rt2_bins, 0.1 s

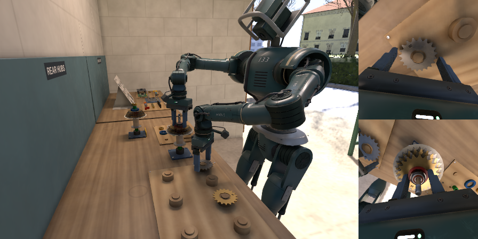R 473 -19 146, 1 1 -100, 70 -71 0, 44. L 419 151 31, 0 0 -100, 71 70 0, 93. Base. Camera 682 866 453, -22 -93 -30, -97 24 -2

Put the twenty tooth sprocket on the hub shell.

0 128 128 128 128 128 128 176 128 128 128 128 128 128 131 128 128 128
